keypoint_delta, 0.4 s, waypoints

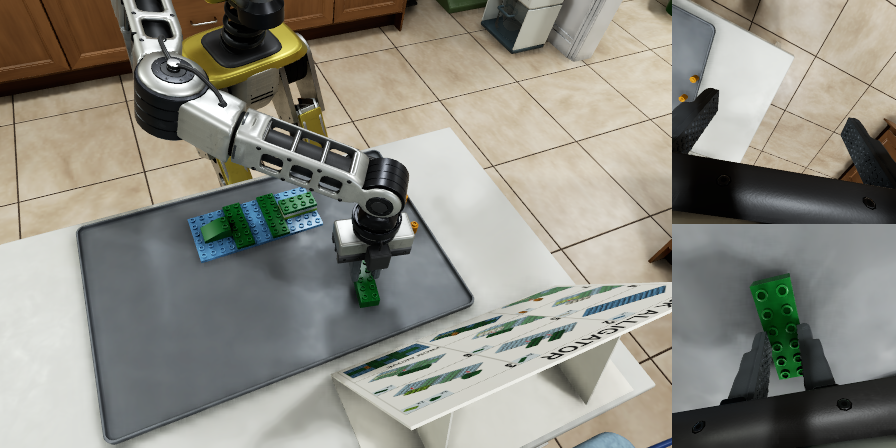R 89 673 410, 0 100 0, 98 0 19, 24. L 268 381 804, 0 100 0, 80 0 60, 110. Base. Camera 711, 5 80 60, 100 -6 0

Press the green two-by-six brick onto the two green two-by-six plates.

R476472514523501509476501493 L500500500 B500500500
